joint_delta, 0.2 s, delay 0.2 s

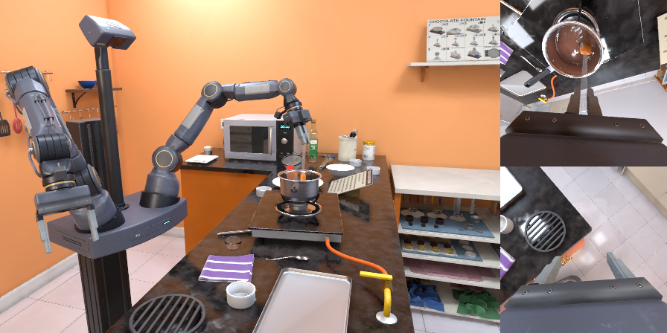R joints 33 -1 5 109 -20 38 0, 408 -445 1071, 40 -15 -91, -34 -94 0, 88. L joints 31 25 21 56 -15 72 147, 582 431 1184, 43 -12 -90, 27 96 0, 12. Torso joints 546. Base. Camera 1171 -870 1430, -53 81 -24, 84 54 -1

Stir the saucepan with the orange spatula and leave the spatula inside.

R499502501499498500503500 L513408525654505445546488 B500500500
